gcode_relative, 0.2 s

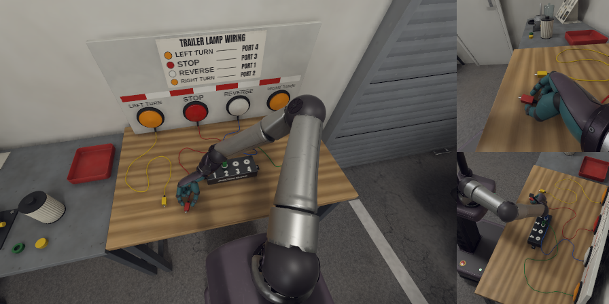R 367 228 17, -62 18 -77, 28 96 0, 13, tips 15 27 123, 16 67 124, 7 44 73, -10 40 66, -21 39 59. Base. Camera 16 138 759, 60 -13 -79, -21 -98 0

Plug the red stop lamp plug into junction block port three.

G91 G1 X0.0 Y0.3 Z-1.5 A0.0 B0.0 C0.0 S5.5
M100 (thumb) 0.5 1.9 0.0
M100 (index) 0.1 -1.3 -0.2
